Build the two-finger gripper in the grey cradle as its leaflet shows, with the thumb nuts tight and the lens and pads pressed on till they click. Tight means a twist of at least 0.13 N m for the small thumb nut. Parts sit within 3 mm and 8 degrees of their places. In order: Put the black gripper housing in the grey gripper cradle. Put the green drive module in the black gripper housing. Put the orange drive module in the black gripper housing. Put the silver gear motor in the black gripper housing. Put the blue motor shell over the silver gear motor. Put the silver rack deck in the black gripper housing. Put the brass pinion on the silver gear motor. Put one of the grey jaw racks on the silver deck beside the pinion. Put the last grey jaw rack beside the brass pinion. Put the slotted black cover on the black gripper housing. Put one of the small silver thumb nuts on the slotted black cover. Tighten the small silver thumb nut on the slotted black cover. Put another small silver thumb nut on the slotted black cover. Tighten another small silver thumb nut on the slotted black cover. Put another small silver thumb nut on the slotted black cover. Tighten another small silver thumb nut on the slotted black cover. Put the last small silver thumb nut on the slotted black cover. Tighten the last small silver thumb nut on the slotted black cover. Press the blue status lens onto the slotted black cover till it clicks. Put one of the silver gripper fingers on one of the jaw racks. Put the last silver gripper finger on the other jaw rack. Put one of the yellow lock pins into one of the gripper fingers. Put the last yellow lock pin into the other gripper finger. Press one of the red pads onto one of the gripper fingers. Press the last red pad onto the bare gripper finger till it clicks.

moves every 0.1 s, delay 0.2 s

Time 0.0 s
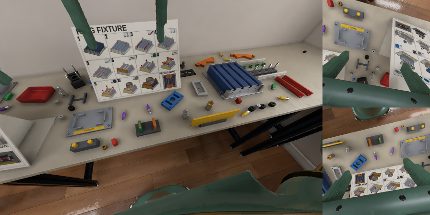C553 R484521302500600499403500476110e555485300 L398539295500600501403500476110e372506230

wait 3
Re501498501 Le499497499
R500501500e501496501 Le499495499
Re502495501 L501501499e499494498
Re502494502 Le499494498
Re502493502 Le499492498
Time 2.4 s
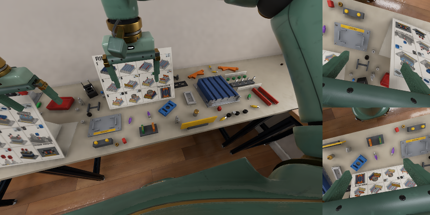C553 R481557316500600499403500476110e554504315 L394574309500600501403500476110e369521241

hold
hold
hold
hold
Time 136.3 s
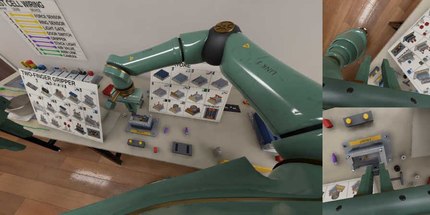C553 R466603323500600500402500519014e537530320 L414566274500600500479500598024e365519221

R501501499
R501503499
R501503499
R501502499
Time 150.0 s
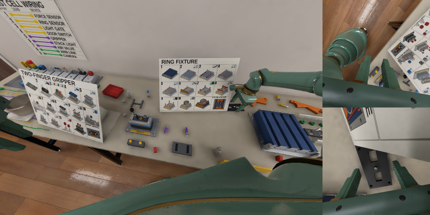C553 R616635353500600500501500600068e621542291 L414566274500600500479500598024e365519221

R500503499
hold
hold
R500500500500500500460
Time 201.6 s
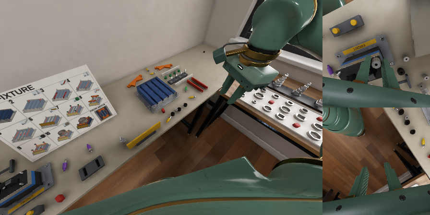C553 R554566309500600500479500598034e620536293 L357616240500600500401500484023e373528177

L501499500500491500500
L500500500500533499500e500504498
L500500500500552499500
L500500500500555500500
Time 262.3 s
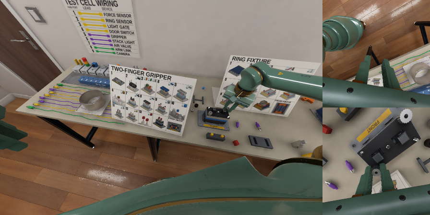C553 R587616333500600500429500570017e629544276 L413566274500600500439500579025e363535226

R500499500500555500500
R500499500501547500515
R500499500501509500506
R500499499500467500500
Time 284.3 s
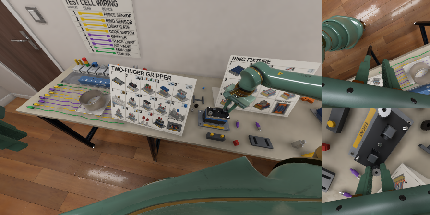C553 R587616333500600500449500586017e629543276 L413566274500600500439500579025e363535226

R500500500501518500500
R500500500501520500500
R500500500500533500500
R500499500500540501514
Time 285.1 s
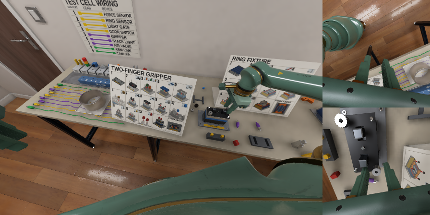C553 R587616333500600500499500600022e629544276 L413566274500600500439500579025e363535226

R500499500500480500500
R500499500500482500500
R500500500500482500500
R500500500500479500500
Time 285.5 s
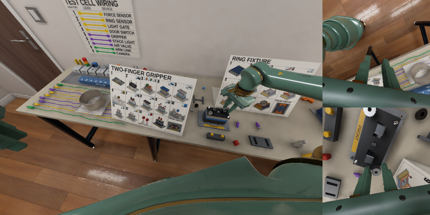C553 R587615333500600500459500591022e629544276 L413566274500600500439500579025e363535226

R500500499500467500500
R500500499500453500500
R500499500499446500500
R500499500499453500489
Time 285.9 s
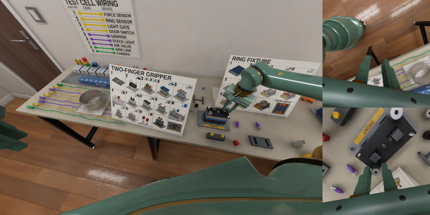C553 R587616333500600500425500566022e630543276 L413566274500600500439500579025e363535226

R500500500500492500500
R499500500501533500500
R499500499500551500500
R500499500500491500494
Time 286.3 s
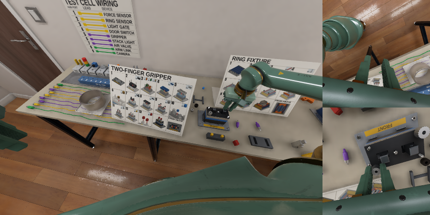C553 R587616333500600500407500536017e629543276 L413566274500600500439500579025e363535226

hold
hold
hold
hold
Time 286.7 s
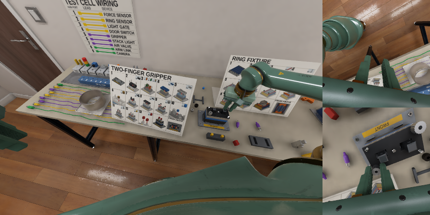C553 R588616333500600500408500538017e630544276 L413566274500600500439500579025e363535226

R500500500500500500515
R500500500500500500506
hold
hold
R500499500500497500500
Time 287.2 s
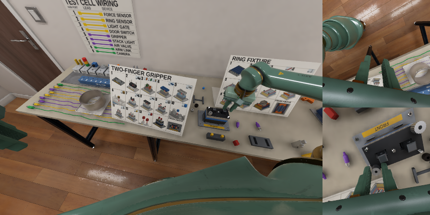C553 R588616333500600500408500538023e630544276 L413566274500600500439500579025e363535226

R500499500500485500500
R500500500500474500500
R500500499500481500500
R500499499500493500500
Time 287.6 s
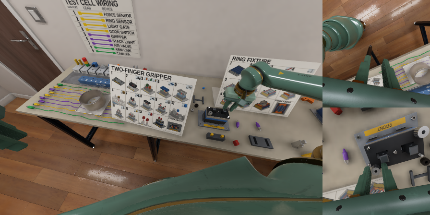C553 R587616333500600500403500523023e629544276 L413566274500600500439500579025e363535226

hold
R500500500500500500477
R500500500
hold
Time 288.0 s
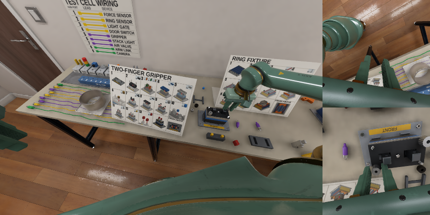C553 R587615333500600500401500511023e630543276 L413566274500600500439500579025e363535226

hold
R500500500500502500500
R500500500500512500500
R500500500500522500500
R500500499500526500500
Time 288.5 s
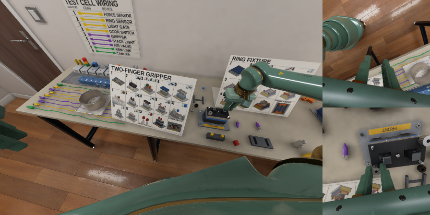C553 R588615333500600500401500515017e630544276 L413566274500600500439500579025e363535226

R499500499500526500500
R499500500500526500500
R500500500500526500500
R500500500501526500500
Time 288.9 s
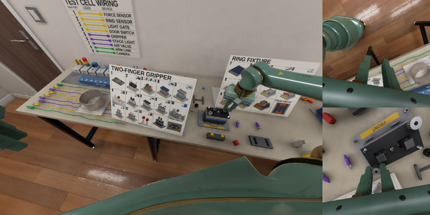C553 R587616333500600500414500551017e629544276 L413566274500600500439500579025e363535227

R500500500501525500500
R500500500500515500500
hold
R500500500500501500500
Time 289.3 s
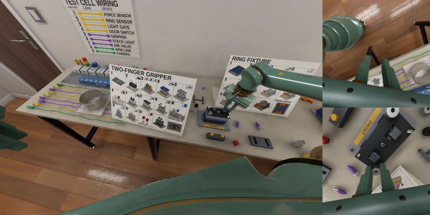C553 R588616333500600500438500578017e630544276 L413566274500600500439500579025e363535227

hold
R500500500500501500515
R500500500500500500506
hold
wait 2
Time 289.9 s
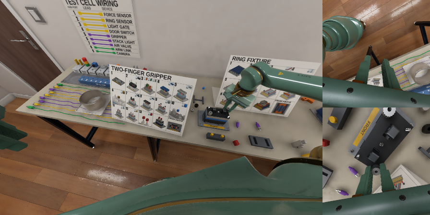C553 R588616333500600500439500579017e629544276 L413566274500600500439500579025e363535227

hold
hold
hold
R500499500500500500477
hold
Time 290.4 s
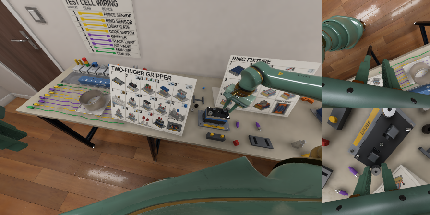C553 R588616333500600500439500579023e629544276 L413566274500600500439500579025e363535226

hold
hold
R499499500500505500500
R499499500500513500500
R500499500500518500500
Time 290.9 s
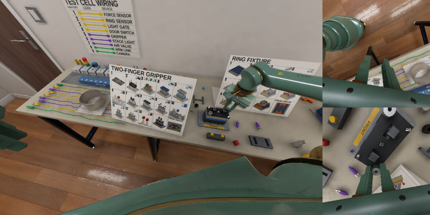C553 R588616333500600500440500580017e629544276 L413566274500600500439500579025e363535226

R500499500501519500500
R499499500501517500500
R499499500500512501500
R500499500500508501500
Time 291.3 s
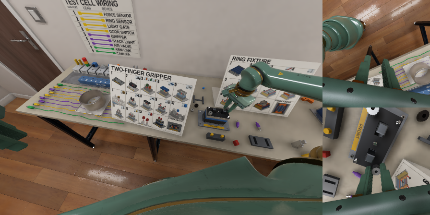C553 R588616333500600500462500592017e629544276 L413566274500600500439500579025e363535226

R500499500500506500500
R500499500500506500500
R500499500500507500500
R500499500500510500500
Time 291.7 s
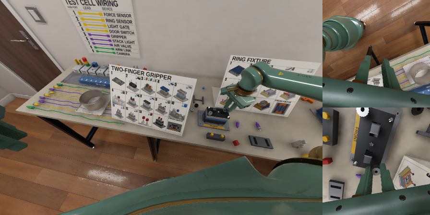C553 R588616333500600500473500596017e630544276 L413566274500600500439500579025e363535226

R499499500500515500500
R499499500501515500500
R500499500501511500500
R500499500500508500500
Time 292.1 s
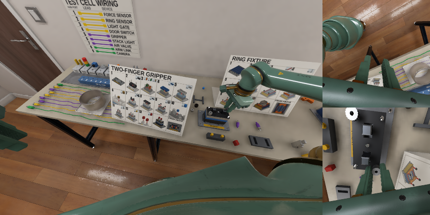C553 R587616333500600500490500600017e629544276 L413566274500600500439500579025e363535226

R500500500500507500500
R500500500500506500500
R500500500500506500500
R500500500500507500500
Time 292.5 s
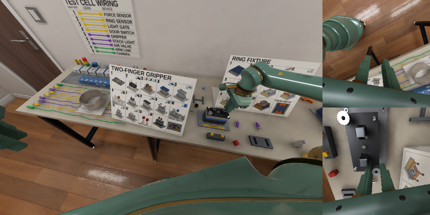C553 R587616333500600500502500600017e629544276 L413566274500600500439500579025e363535227

R500500500500507500500
R500500500500507500500
R500499500500507500500
R500499500500507500500
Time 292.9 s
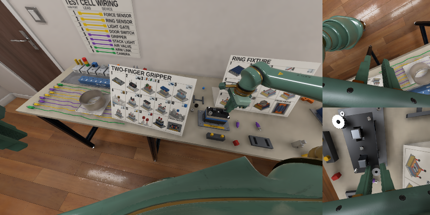C553 R587616333500600500512500599017e629544276 L413566274500600500439500579025e363535227

R500499500501507500500
R500500500501505500500
hold
R500500500500501500500
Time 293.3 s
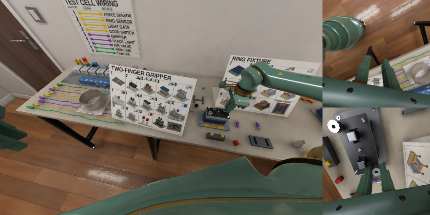C553 R587616333500600500521500598017e629544276 L413566274500600500439500579025e363535226

hold
hold
R500500500500500500515
R500500500500500500506
hold
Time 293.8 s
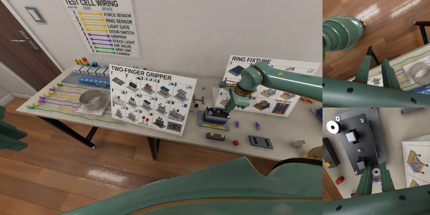C553 R587616333500600500522500597017e630544276 L413566274500600500439500579025e363535227

hold
R500499499500492500500
R500499499500476500500
R500499500500465500500
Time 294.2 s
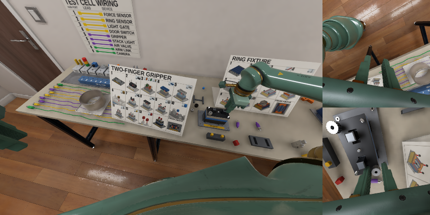C553 R587616333500600500521500598023e629544276 L413566274500600500439500579025e363535226

R500500500500462500500
R500500500500462500500
R500500500500462500500
R500499499500471500500
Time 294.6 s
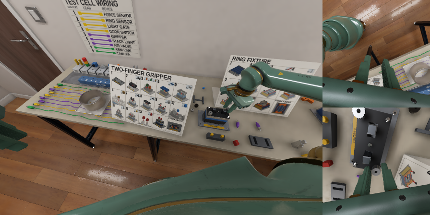C553 R587616333500600500470500595023e630544276 L413566274500600500439500579025e363535226

R500499499500486500500
hold
R500500500
hold
